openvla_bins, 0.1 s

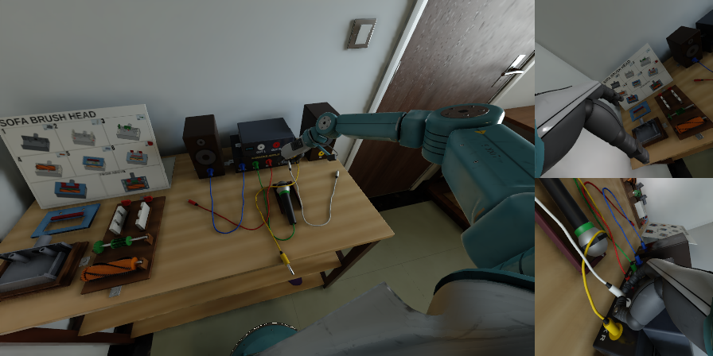R 80 -62 710, -7 35 94, -98 15 -13, 1, tips 18 35 106, 18 57 107, 7 45 63. L -478 23 133, 0 68 73, 39 67 -62, 96, tips 15 12 123, 21 -106 124, 4 -106 125. Base. Head -23 47. Camera 531, 0 -68 -73

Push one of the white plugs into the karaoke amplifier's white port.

143 132 122 132 127 128 0 128 128 128 128 128 128 128 128 128 128 128 128 128 128 128 255 128 128 128 128 128 128 128 128 128 128 128 128 128 128
